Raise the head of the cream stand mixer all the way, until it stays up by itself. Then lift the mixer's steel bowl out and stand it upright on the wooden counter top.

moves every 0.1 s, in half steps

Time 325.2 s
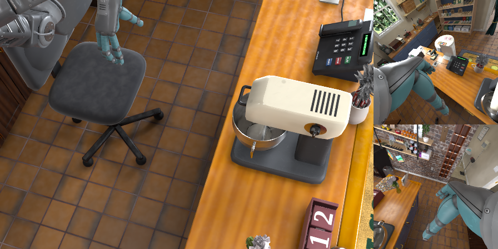C561 R449732437533595500455516412096t515488623i521606624m504606625r487607622e362697425 L530728523499597477424484437096t515512623i521394624m504394625r487393622e462702592

Rt500501500i500499500m500499500r500499500
R500500500503502500500t500512501i500488501m500488500r500488500
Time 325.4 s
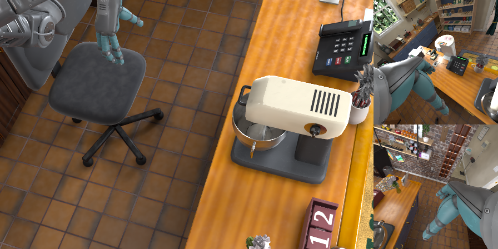C561 R449732437533595500455516412096t515489623i521604625m504606625r487606622e362697425 L530728523499597477424484437096t515512623i521394624m504394625r487393622e462702592

R500502500507506500500t500511501i500487501
R501504498516516499500t500515501i500487501m500488500r500489500
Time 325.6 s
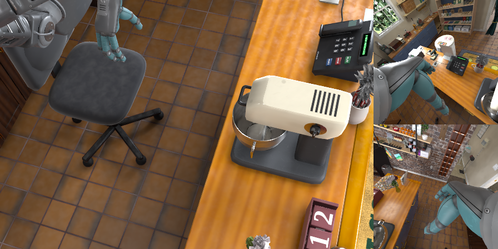C561 R449732437533594503453519414081t515498624i521594625m504596625r487596622e363697425 L530728523499597477424484437096t515512623i521394624m504394625r487393622e462702592

R504508498525526496500t500513500i500488500m500488500r500489500
R507512497538536495500t500513500i500489500m500488500r500488500
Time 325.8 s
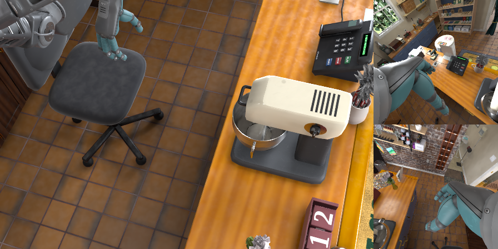C561 R449733437535593508445528422066t515507624i521586626m504589625r488590622e363697424 L530728523499597477424484437096t515512623i521394624m504394625r487393622e462702592

R507514497547544496500t500512500i500490500m500488500r500488500
R508516499551548497500t500505500m500492500
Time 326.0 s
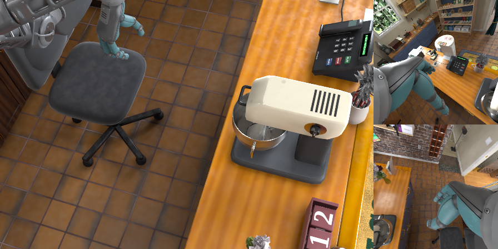C561 R450734437538591518433541438052t515513624i521581626m504582625r488582622e364699422 L530728523499597477424484437096t515512623i521394624m504394625r487393622e462702593

R510518500554550496500t501511499i500494499m500498499r500494500
R510522500556550497500t500502500i500495500m500495500r500495500
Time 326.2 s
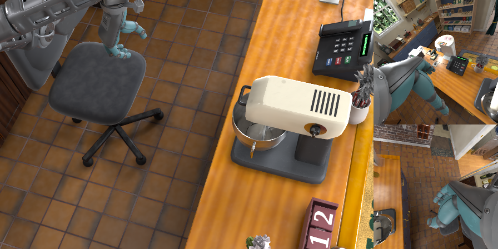C561 R451736438544586528425552459045t515518624i521577625m504580625r488579622e364701420 L530728523499597477424484437096t515512623i521394624m504394625r487393622e462702593

R512524501556550500500t500503500r500496500
R512526504556548500500t500511498i500492499m500495499
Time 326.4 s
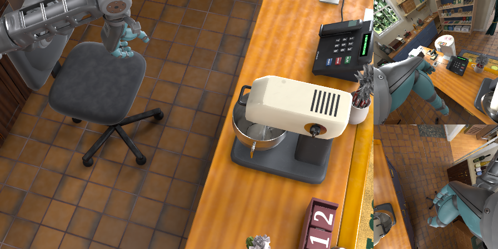C561 R453739438549579536420557484042t515518624i521575626m504576625r488577622e364705416 L530728523499597477424484437096t515512623i521394624m504394625r487393622e462702593

R514530505556548500500t502527493i500484496m500492498
R515532506556548500500t500498500i500501500m500499500
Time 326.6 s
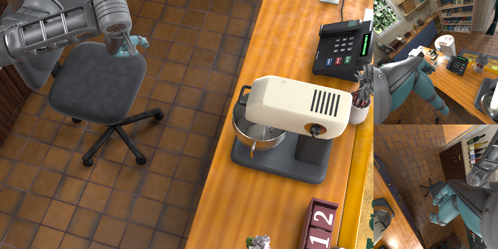C561 R454742439556572542419558509019t516534621i521565623m504572624r488576622e363710413 L530728523499597477424484437096t515512623i521394624m504394625r487393622e462702593

R519534508558548501500
R520536509558548501500
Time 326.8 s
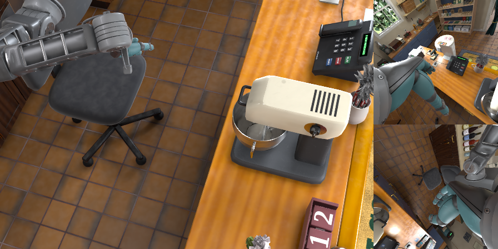C561 R457745440563563545423553534036t515522624i521573625m504574625r488576622e361716408 L530728523499597477424484437096t515512623i521394624m504394625r487393622e462702593

R522540511557546503500
R525544513557546503500m500501500e476598458
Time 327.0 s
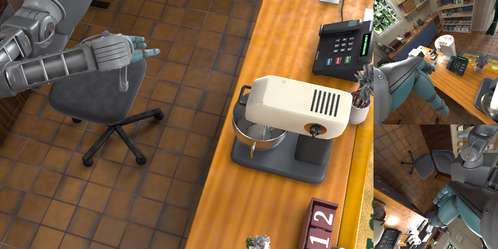C561 R459749441570555546429543556041t515519624i521575625m504574625r488576622e358723404 L530728523499597477424484437096t515512623i521394624m504394625r487393622e462702593

R527546514557548503500
R526546516552544502500
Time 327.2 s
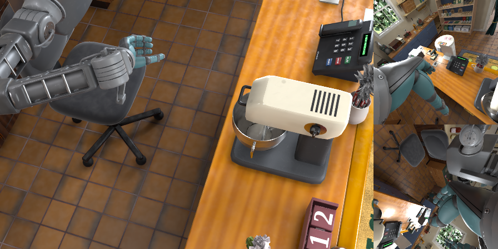C561 R462752442575549544437533571041t515518624i521575625m504575625r488576622e356735400 L530728523499597477424484437096t515512623i521394624m504394625r487393622e462702592

R524542514545538502500
R526540516540534502500e505668482
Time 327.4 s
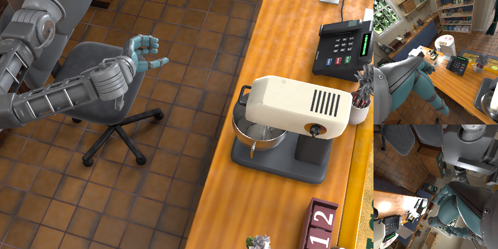C561 R465757444582541539450517585041t515518624i521575625m504575625r488576622e354748398 L530728523499597477424484437096t515512623i521394624m504394625r487393622e462702592

R531544519542536503500e510690497
R536554518549544503500e502678518
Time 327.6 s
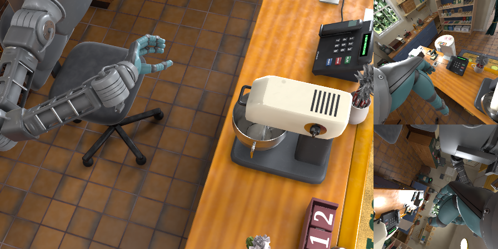C561 R469761446587536534462503593041t515518624i521575625m504575625r488576622e356766397 L530728523499597477424484437096t515512623i521394624m504394625r487393622e462702592

R541562519555548502500e484642533
R542566520558548501500
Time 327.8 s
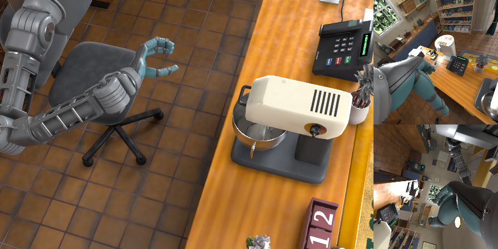C561 R473767448592531525479484596041t515518624i521575625m504575625r488576622e354782400 L530728523499597477424484437096t515512623i521394624m504394625r487393622e462702592

R546566522558548501500
R548570522558548501500
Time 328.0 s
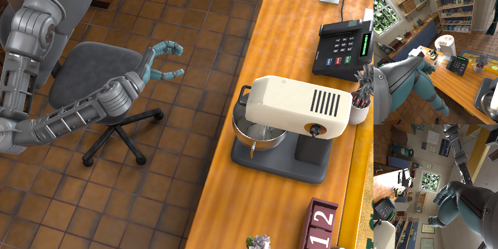C561 R478774450595527515495465593041t515518624i521575625m504575625r488576622e351791404 L530728523499597477424484437096t515512623i521394624m504394625r487393622e462702592

R553574522556548500500
R554576524556548500500
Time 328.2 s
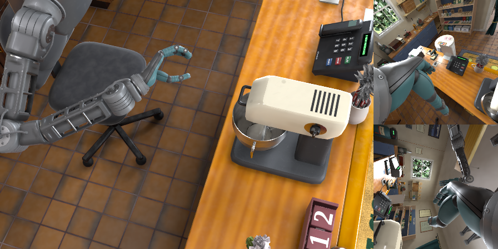C561 R483781451597525504510447584041t515518624i521575625m504575625r488576622e350797407 L530728523499597477424484437096t515512623i521394624m504394625r487393622e462702592

R557576523558546501500
R558580521559544500500
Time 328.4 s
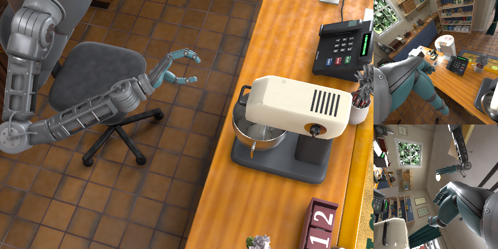C561 R489788453597525494522431569041t515518624i521575625m504575625r488576622e352805411 L530728523499597477424484437096t515512623i521394624m504394625r487393622e462702592

R563582522559544500500
R563584525560544501500e548628629
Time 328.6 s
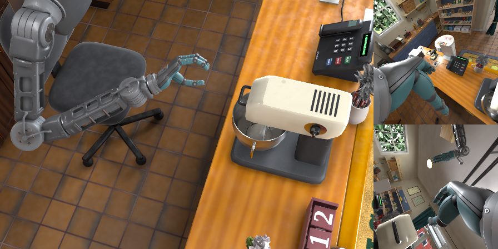C561 R495797455595527485531418549041t515518624i521575625m504575625r488576622e356817421 L530728523499597477424484437096t515512623i521394624m504394625r487393622e462702592

R564582523560542501500e552610642
R564582523560540501500e554590646
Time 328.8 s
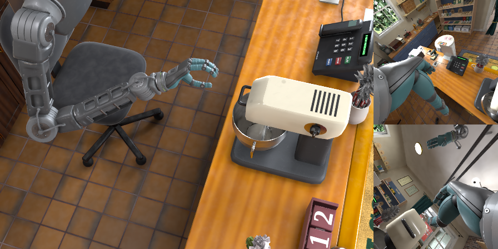C561 R501805457592531477537410525041t515518624i521575625m504575625r488576622e361829435 L530728523499597477424484437096t515512623i521394624m504394625r487393622e462702592

R559574520555534502500e553566640
R550562516548528502500e546544625
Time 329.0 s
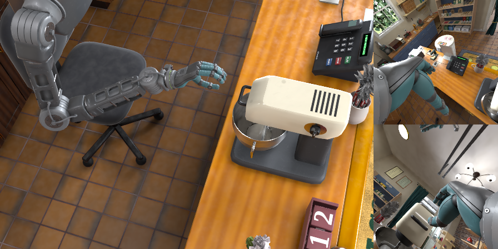C561 R507812458589537473539408503041t515518624i521575625m504575625r488576622e367836450 L530728523499597477424484437096t515512623i521394624m504394625r487393622e462702592

R536544511533520501500e535524586
R521528508522512501500e523510541
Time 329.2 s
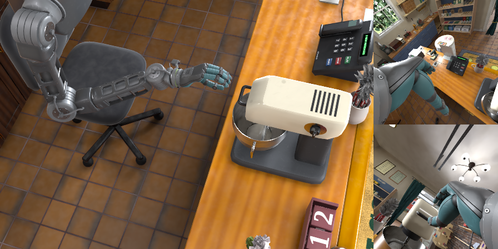C561 R510817459587540472539408491041t515518624i521575625m504575625r488576622e371839460 L530728523499597477424484437096t515512623i521394624m504394625r487393622e462702592

R510516502512506501500e512502511
hold
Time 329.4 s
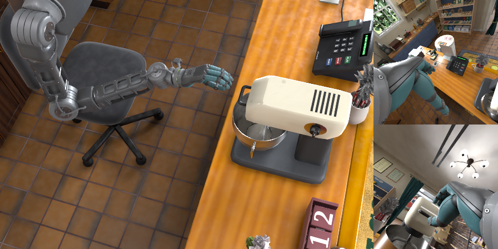C561 R511818460587541472539409487041t515518624i521575625m504575625r488576622e372840461 L530728523499597477424484437096t515512623i521394624m504394625r487393622e462702592

hold
hold
hold
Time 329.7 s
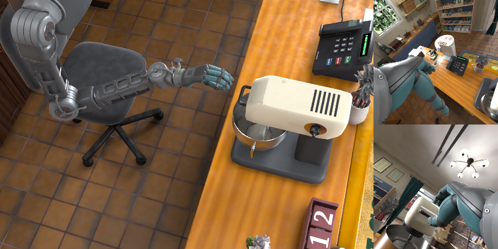C561 R511818460587541472539409487041t515518624i521575625m504575625r488576622e372839461 L530728523499597477424484437096t515512623i521394624m504394625r487393622e462702593

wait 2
R500498497
hold
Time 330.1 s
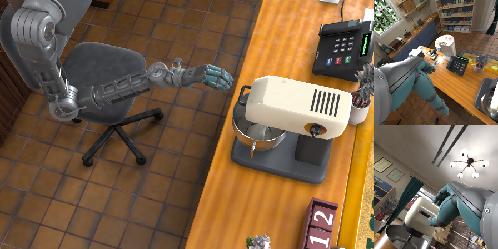C561 R511818459587541472539409487041t515518624i521575625m504575625r488576622e372839461 L530728523499597477424484437096t515512623i521394624m504394625r487393622e462702593

hold
hold
R507504497t500505500i500495500m500495500r500495500
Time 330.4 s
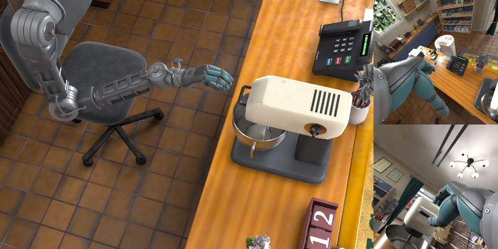C561 R511818459587541472539409487041t515518624i521575625m504575625r488576622e372839461 L530728523499597477424484437096t515512623i521394624m504394625r487393622e462702593

R515508496
R530512489i500495500r500495500e528496485
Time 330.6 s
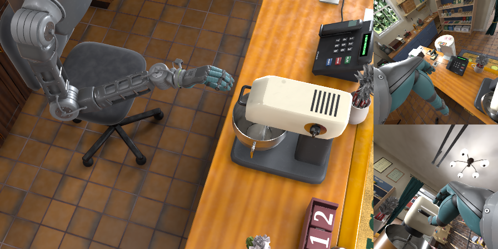C561 R512818459587541472539409487035t515522624i521571625m504572625r488572622e373839461 L530728523499597477424484437096t515512623i521394624m504394625r487393622e462702593

R539516486t500504500i500495500m500495500r500495500e537494479
R545518481i500495500r500495500e541490473
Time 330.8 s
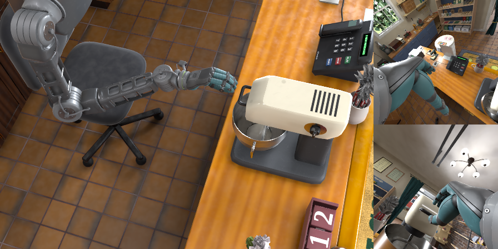C561 R516820457587541472538409487031t515523624i521569625m504570625r488570622e377839459 L530728523499597477424484437096t515512623i521394624m504394625r487393622e462702593

R545520485t500503500i500495500m500495500r500495500e540490482
R538518485t500503500i500495500m500495500r500494500e532492489
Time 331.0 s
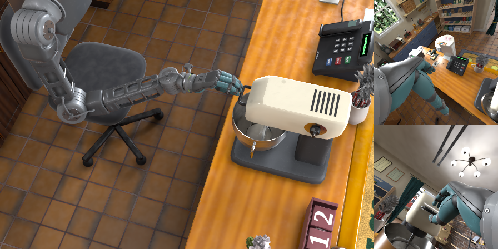C561 R521822456587541472538409487026t515525624i521565625m504567625r488567622e381838457 L530728523499597477424484437096t515512623i521394624m504394625r487393622e462702593

R527514490t500503500i500495500m500495500r500495500
R516510494t500504500i500495500m500495500r500494500
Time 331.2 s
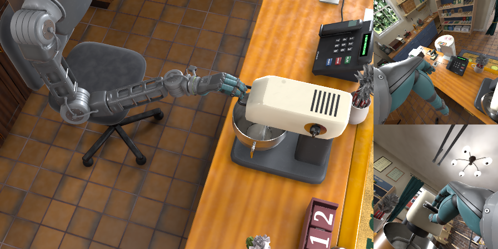C561 R524823455587541472539409487021t515527624i521562626m504563625r488563622e384837456 L530728523499597477424484437096t515512623i521394624m504394625r487393622e462702593

R512504496t500504500i500495500m500495500r500494500
Rt499504500i500495500m500495500r500494500
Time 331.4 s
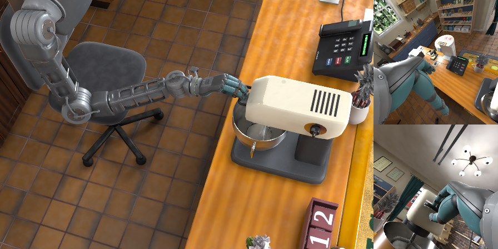C561 R525824454587541472538409487016t516529624i521559626m504560625r488560622e385837456 L530728523499597477424484437096t515512623i521394624m504394625r487393622e462702593

Rt499504500i500494500m500495500r500494500
Rt500504500i500494500m500495500r500494500
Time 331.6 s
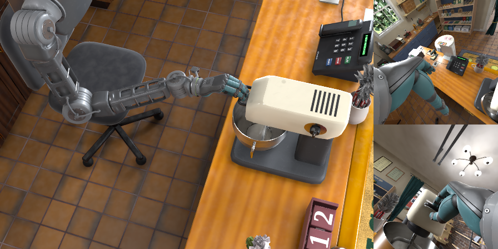C561 R525824454587541472539409487010t515531624i521556626m504557625r488556622e385837456 L530728523499597477424484437096t515512623i521394624m504394625r487393622e462702593

Rt500504500i500494500m500495500r500499499
Rt500504500m500495500r500500499
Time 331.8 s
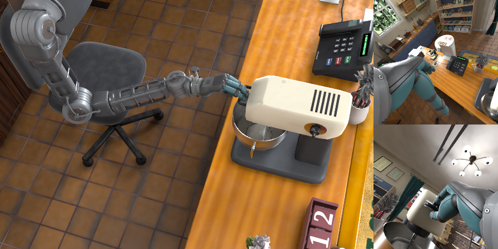C561 R525824454587541472539409487005t515534624i521553626m504554625r487555623e385837456 L530728523499597477424484437096t515512623i521394624m504394625r487393622e462702593

Rt500504500i500498499m500496500
Rt500505500
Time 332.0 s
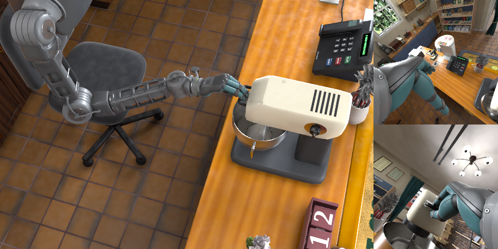C561 R525824454587541472538409487002t515536624i521553627m504552626r487556622e385837456 L530728523499597477424484437096t515512623i521394624m504394625r487393622e462702593

Rt500501500i500494499m500499500
Rt502516494i499486495m500496498r500498499
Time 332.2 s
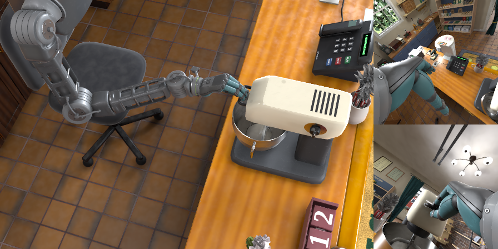C561 R525824454587541472538409487001t515536625i522552626m504551626r487556622e385837456 L530728523499597477424484437096t515512623i521394624m504394625r487393622e462702593

R500500500t504530485i498478490m501492495r501496498
R500490500500500503500t505538478i496473486m501488493r501494498
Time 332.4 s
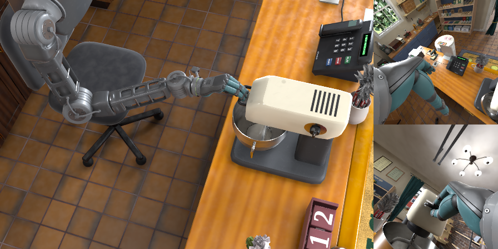C561 R526824454587541472539409487000t515539623i521551626m505549624r488555621e385837456 L530728523499597477424484437096t515512623i521394624m504394625r487393622e462702593

R504470498501500506500m501490494r501495498
R511442495501500508500i497474486
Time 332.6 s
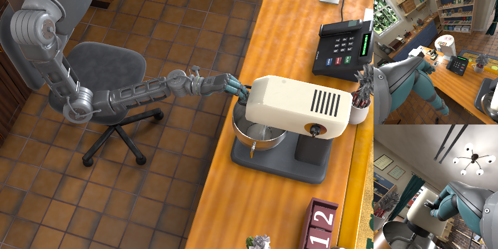C561 R526823454585544472542410486000t515538624i521549625m506547623r488553621e386837456 L530729523499597477424484437096t515512623i521394624m504394625r487393622e462702592

R522414493503500510500t505537479i497476487m500493496
R531394490505500513500i497477488
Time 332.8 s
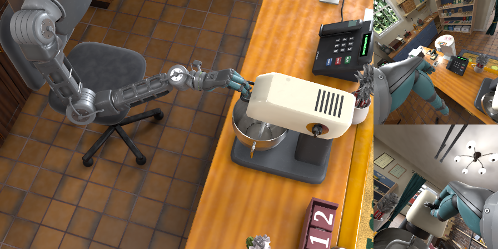C561 R528817453584547473544411485000t515538623i521548625m507546623r488552620e389835454 L530728523499597477424484437096t515512623i521394624m504394625r487393622e462702592

R538394488505500518500
R542394485505500521500
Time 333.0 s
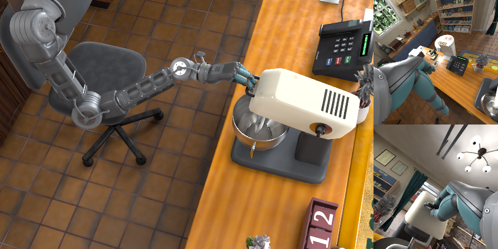C561 R532805452580554474551416483000t515538623i521549625m507546623r488552620e396831448 L530728523499597477424484437096t515512623i521394624m504394625r487393622e462702592

R548398485505500521500
R554402482506500519500e589428460
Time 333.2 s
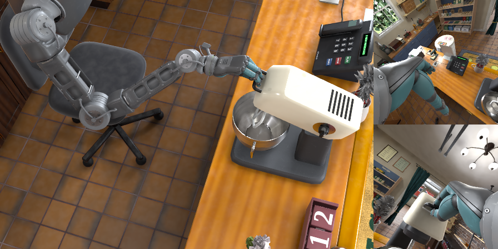C561 R538796450576560475557420481000t515538623i521549625m507546623r488552620e405825443 L530728523499597477424484437096t515512623i521394624m504394625r487393622e462702593

R561406479506500519500
R565410477506500519500
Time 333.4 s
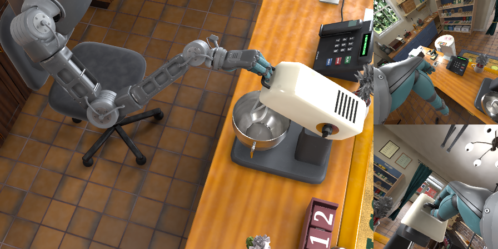C561 R544788448571566476562425479000t515539623i521549625m507546623r488552620e414817440 L530729523499597477424484437096t515512623i521394624m504394625r487393622e462702593

R568416477506500516500
R566424476506500516500
